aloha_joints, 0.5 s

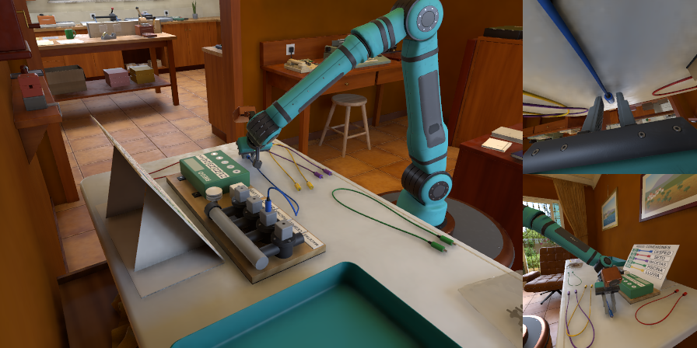R joints 2 11 116 -55 61 116, 699 -182 17, 5 -72 -69, 100 8 0, 24. Camera 980 999 558, -24 -86 -46, -96 27 -1
[0.034, 0.198, 2.030, -0.964, 1.062, 2.025, 0.21]

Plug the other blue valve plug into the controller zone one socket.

[0.034, 0.199, 2.030, -0.963, 1.060, 2.024, 0.00]
